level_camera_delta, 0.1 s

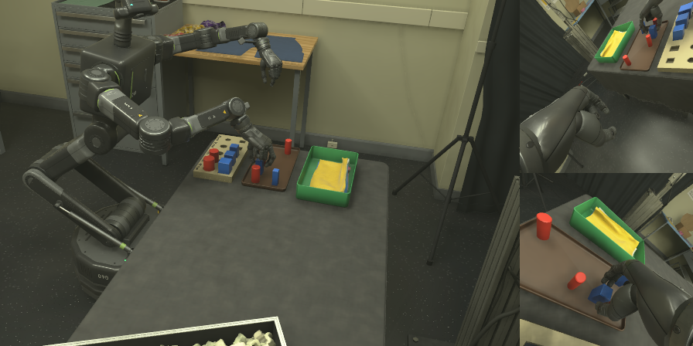R 36 880 1560, 0 100 0, 96 0 -29, 37, tips 15 21 124, 24 73 126, 7 73 125, -10 40 66, -21 39 60. L 67 749 2031, 0 100 0, -64 0 77, 16, tips 15 -25 124, 16 -68 126, 6 -44 74, -10 -40 66, -21 -39 60. Base. Camera 932, 2 51 86, 100 -4 0

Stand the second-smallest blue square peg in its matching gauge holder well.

R500500500500500500496t500503500i500496500m500498500l500500500 L500500500500500500501t500500500i499500499m499500500r500500500l499500499 B500500500
